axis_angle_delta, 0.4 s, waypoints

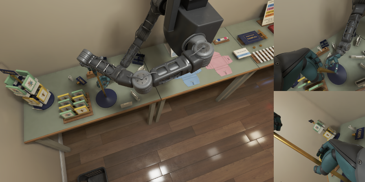R 582 -38 195, 50 87 3, 87 -50 0, 32, tips 15 23 124, 24 71 125, 6 70 125, -10 40 66. L 588 -30 395, -2 28 -96, -7 96 28, 23, tips 15 -28 124, 24 -66 125, 6 -66 125, -10 -40 66. Base. Camera 511 664 1311, -14 -45 -88, -95 32 -1

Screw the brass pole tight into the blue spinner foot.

right position: 0.0 0.0 0.0; gripper: 3.2; thumb: 0.0 0.0 0.0; index: 0.0 0.0 0.0; middle: 0.0 0.0 0.0; ring: 0.0 0.0 0.0
left position: -0.1 0.1 0.0; rotation: 0.00 0.01 1.00 49.5; gripper: 2.3; thumb: 0.0 0.0 0.0; index: 0.0 0.0 0.0; middle: 0.0 0.0 0.0; ring: 0.0 0.0 0.0
base: 0.0 0.0 0.0
